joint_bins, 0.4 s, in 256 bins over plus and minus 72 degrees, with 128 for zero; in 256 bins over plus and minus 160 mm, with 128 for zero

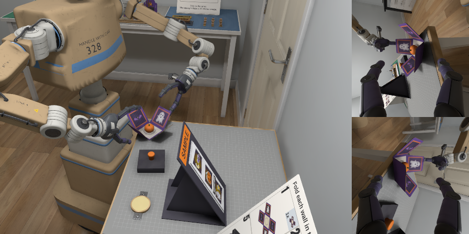R joints 84 79 -115 116 -9 25 56, 360 -230 79, 29 85 -44, 14 42 90, 122, tips 0 -72 146, 0 67 147. L joints 70 6 -68 47 -69 33 23, 414 -57 79, -28 -86 -43, 7 42 -90, 121, tips 0 70 147, 0 -68 148. Torso joints 444. Base. Camera 818 -936 727, -30 74 -59, 92 39 1

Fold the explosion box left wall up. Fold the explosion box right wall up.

169 102 141 144 60 105 174 255 128 128 127 128 130 128 133 130 117 121 128 141 184 255 128 129 127 128 127 128 128 128 128 128
